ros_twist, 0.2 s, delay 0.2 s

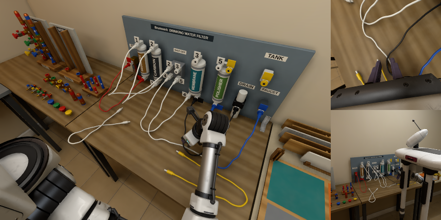R 662 -145 94, 13 44 -89, 96 -27 1, 25. Base. Camera 294 -296 684, 57 39 -72, 54 -84 -4

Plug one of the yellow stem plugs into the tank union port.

twist: {linear: {x: -0.027, y: 0.001, z: -0.032}, angular: {x: -0.02, y: 0.01, z: 0.27}}
gripper: {position: 0.025}
cmd_vel: {linear: {x: 0.000, y: 0.000}, angular: {z: 0.00}}
